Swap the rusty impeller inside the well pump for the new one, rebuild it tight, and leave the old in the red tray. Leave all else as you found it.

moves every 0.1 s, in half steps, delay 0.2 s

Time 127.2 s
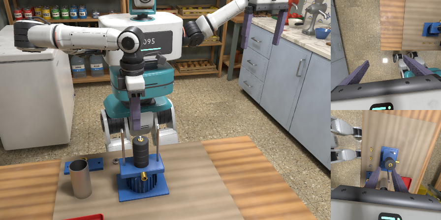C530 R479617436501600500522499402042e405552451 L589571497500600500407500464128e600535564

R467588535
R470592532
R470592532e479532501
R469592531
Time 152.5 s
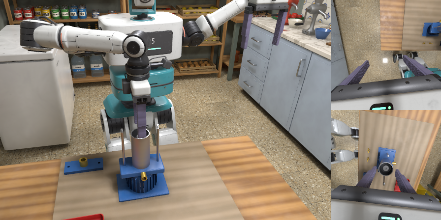C530 R484617430500600500522500402070e411551450 L589571497500600500407500464128e600535564

R407500534
R407528534e410520526
R417550532e419528526
R427568528e429538525
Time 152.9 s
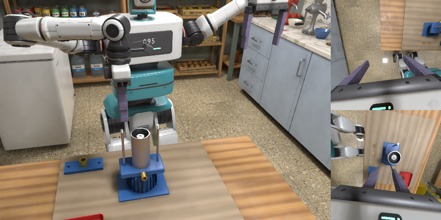C530 R469610436501600499522499402048e396550455 L589571497500600500407500464128e600535564

R436582524e439544523
R440586521
R442586522
R444586523
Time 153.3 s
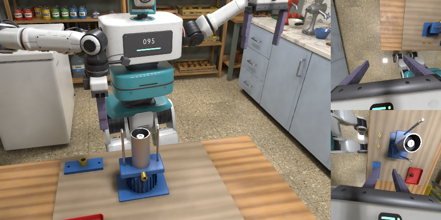C530 R452624443501600499522499402048e379558461 L589571497500600500407500464128e600535564

R444586521
R443586520
R444582521
R453570519
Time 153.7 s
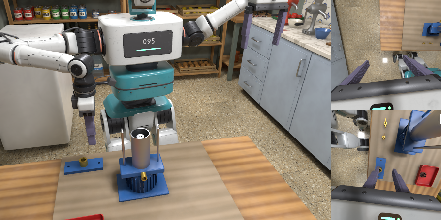C530 R440643448501600500522500402048e367569468 L589571497500600500407500464128e600535564

R461556514
R479530507
R494508504
R500500500
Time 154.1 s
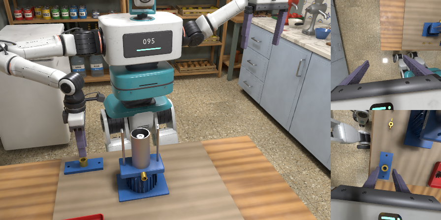C530 R429659452501600500522500402048e360576476 L589571497500600500407500464128e600535564

hold
hold
hold
R500534500
R501566498e516502481
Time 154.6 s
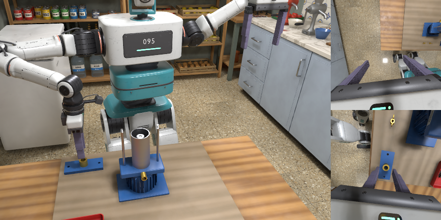C530 R428660452500600500522500402048e359577477 L589571497500600500407500464128e600535564

R501564498
R501544498500502500500
R499522502
hold
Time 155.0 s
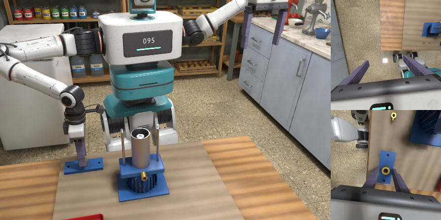C530 R429670452500600500522500402048e361577474 L589571497500600500407500464128e600535565

hold
R500500500500500500460
R500500500500500500460
R500500500500500500460
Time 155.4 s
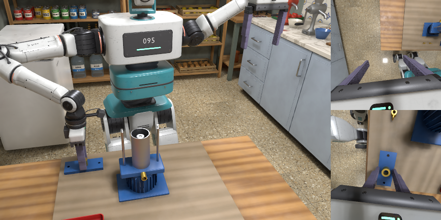C530 R428673452500600500521500402048e362578473 L589571497500600500407500464128e600535565

hold
R500500500500500500471
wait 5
R500482500
R500464500
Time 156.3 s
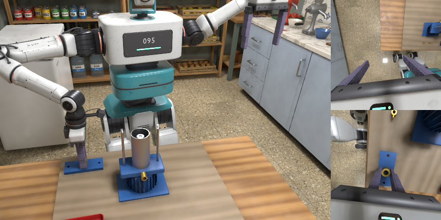C530 R428673452500600500521500402029e362578473 L589571497500600500407500464128e600535565

R502450501
R503440499
R512426495
R523416489
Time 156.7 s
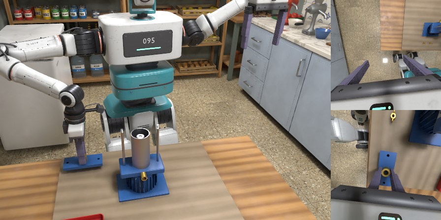C530 R428667452500600500521500402029e360577475 L589571497500600500407500464128e600535565

R541414485
R553416480e544458457
R558418478e549450457
R558418478
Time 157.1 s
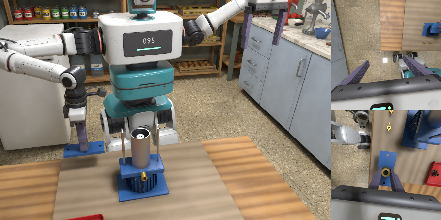C530 R434650450500600500521500402029e363573473 L589571497500600500407500464128e600535565

R560420479
R559420476
R559420476
R560420479
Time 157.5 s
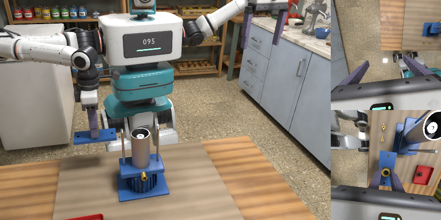C530 R446632445500600501521501402029e374563464 L589571497500600500407500464128e600535564

R560420479
R559420476e563450487
R558420478
R561424477
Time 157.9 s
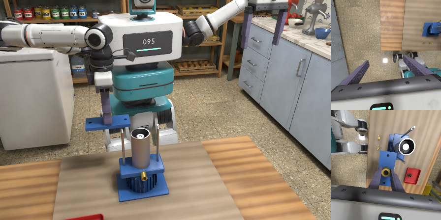C530 R459614440500600501521501402029e387554458 L589571497500600500407500464128e600535564

R570444473
R578472470
R569516474
R550552481
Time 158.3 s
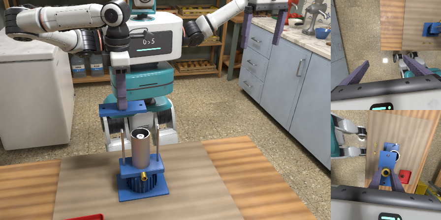C530 R473599434500600501521501402029e403545455 L589571497500600500407500464128e600535564

R524558488
R506544496
R500524500
hold
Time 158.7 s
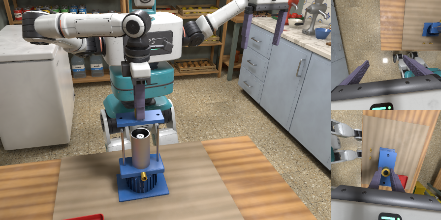C530 R485607430500600500521501402029e413547451 L589571497500600500407500464128e600535564

hold
hold
R497500501500498500500
R496504500
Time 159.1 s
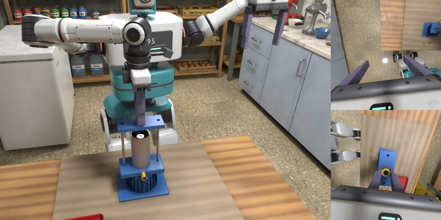C530 R485610430500600500521500402029e413549451 L589571497500600500407500464128e600535564

R497512501
R499518502
R499520502
R500520500
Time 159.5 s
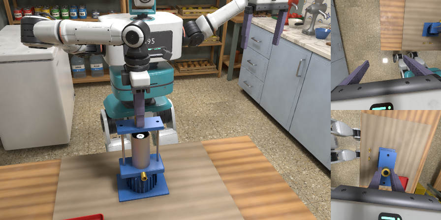C530 R484612430500600500522500402029e412550451 L589571497500600500407500464128e600535564

R500518500e498502499
R500520500e500500500
R500522500
hold
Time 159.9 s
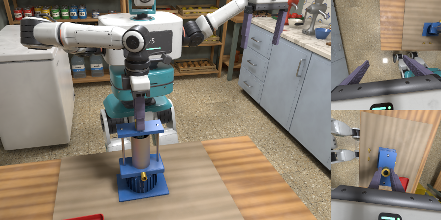C530 R484615430500600500522500402029e412550450 L589571497500600500407500464128e600535564

hold
R500512500
R500502500
R500500500
hold
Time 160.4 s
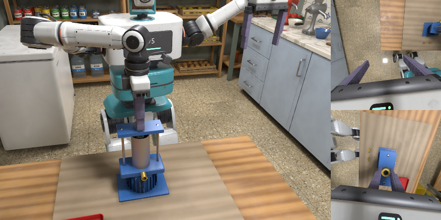C530 R484615430500600500522500402029e412550450 L589571497500600500407500464128e600536564

hold
R501502503
R499502502
hold
R497502501
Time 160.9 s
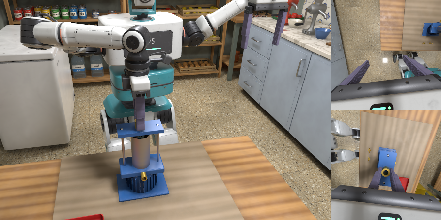C530 R484615430500600500522500402029e412550450 L589571497500600500407500464128e600535564

R498502499
hold
R499502497
R499504497
R501504498
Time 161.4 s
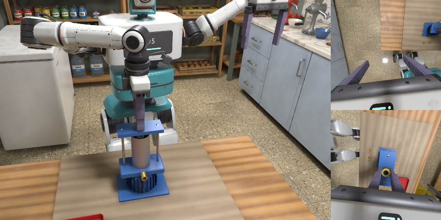C530 R484615430500600500522500402029e412550450 L589571497500600500407500464128e600535564

hold
R503504499
R502504501
hold
R500506500
R500508500
hold
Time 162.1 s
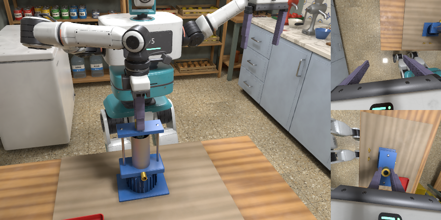C530 R484615430500600500522500402029e412550450 L589571497500600500407500464128e600535564

hold
R501504498
R501500498
hold
R503500499
R502500501
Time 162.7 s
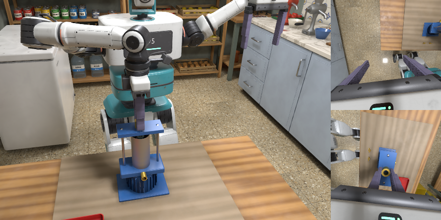C530 R484615430500600501522501402029e412550450 L589571497500600500407500464128e600535564

R501502503
R498498504
R496496503
R496496500
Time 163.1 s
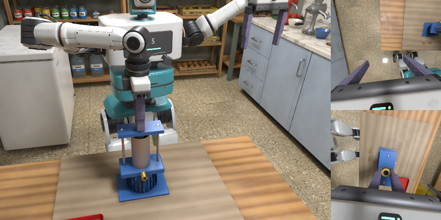C530 R484615430500600500522500402029e412550450 L589571497500600500407500464128e600535564

R496498498
R497498496
hold
R500498496
